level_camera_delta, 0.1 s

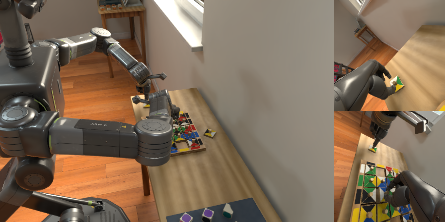R -13 726 904, 0 100 0, 29 0 96, 1, tips 15 35 124, 17 58 126, 7 45 64, -10 41 58, -22 42 52. L -105 733 1128, 0 100 0, -3 0 -100, 12, tips 15 -28 124, 15 -66 125, 6 -43 74, -10 -40 66, -22 -39 59. Base. Camera 781, -1 58 81, 100 1 0

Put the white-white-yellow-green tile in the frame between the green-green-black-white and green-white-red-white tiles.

R500512501500501500499t502508498i500492498m500500500r499501499l500500500 L499515499500500500495t499496500i500504500m500500500r500500500l500500500 B500500500
